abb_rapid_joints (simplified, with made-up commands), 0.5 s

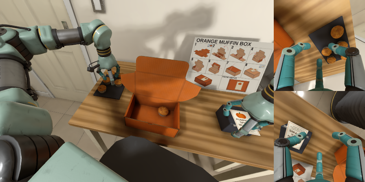R joints 112 43 -106 114 -107 99 113, 447 -197 139, 1 0 -100, -26 96 0, 80, tips 0 -48 146, 41 24 147, -41 24 147. L joints 115 65 -112 107 -114 104 115, 455 384 128, 5 0 -100, -30 95 -2, 57, tips 0 36 146, 31 -18 147, -32 -18 147. Torso joints 280. Base. Head 28 45. Camera 97 39 517, 62 33 -71, 46 -89 0
T_ROB_R: MoveAbsJ [112.2,43.0,-106.3,114.3,-106.9,99.0,112.6], v10, fine, tool0;
T_ROB_R: g_MoveTo 79.6;
T_ROB_R: Set_thumb [0.0,-48.1,146.4];
T_ROB_R: Set_index [41.1,24.0,146.9];
T_ROB_R: Set_middle [-41.3,24.1,146.6];
T_ROB_L: MoveAbsJ [115.3,65.5,-112.1,107.2,-114.2,103.5,114.6], v10, fine, tool0;
T_ROB_L: g_MoveTo 56.9;
T_ROB_L: Set_thumb [0.0,36.4,146.2];
T_ROB_L: Set_index [31.5,-18.2,146.8];
T_ROB_L: Set_middle [-31.7,-18.2,146.9];
Set_torso [279.8];
Set_base [0.0,0.0,0.0];
Set_head [27.6,45.3];

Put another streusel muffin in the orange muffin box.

T_ROB_R: MoveAbsJ [112.2,43.1,-106.2,114.6,-106.9,99.0,112.8], v10, fine, tool0;
T_ROB_R: g_MoveTo 80.0;
T_ROB_R: Set_thumb [0.0,-47.8,146.4];
T_ROB_R: Set_index [40.9,23.7,146.9];
T_ROB_R: Set_middle [-41.6,24.3,146.7];
T_ROB_L: MoveAbsJ [105.8,53.7,-111.7,86.1,-110.1,98.2,113.1], v200, fine, tool0;
T_ROB_L: g_MoveTo 56.6;
T_ROB_L: Set_thumb [0.0,35.6,146.1];
T_ROB_L: Set_index [31.7,-17.5,146.9];
T_ROB_L: Set_middle [-31.6,-18.2,146.9];
Set_base [0.2,0.0,0.0];
